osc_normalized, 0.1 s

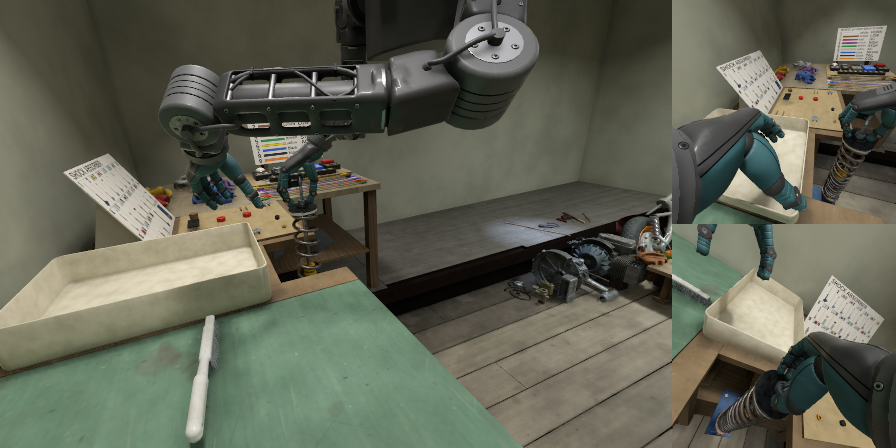R 325 -17 970, 0 -1 -100, 97 -23 0, 31, tips 15 24 124, 24 70 125, 7 70 125, -10 40 65. L 480 129 1032, -43 -25 -87, -51 86 0, 91, tips 15 6 124, 21 -99 125, 4 -100 125, -13 -99 121. Base. Camera 517 737 1182, -33 -88 -35, -93 37 -7

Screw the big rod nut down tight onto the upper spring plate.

[0.001, 0.004, 0.002, 0.006, 0.005, 0.328, 0.35, 0.000, 0.000, 0.000, 0.000, 0.000, 0.000, 0.000, 0.000, 0.000, 0.000, 0.000, 0.000, 0.000, 0.000, 0.000, 0.000, 0.000, 0.000, -0.89, 0.000, 0.000, 0.000, 0.000, 0.000, 0.000, 0.000, 0.000, 0.000, 0.000, 0.000, 0.000, 0.000, 0.000, 0.000]
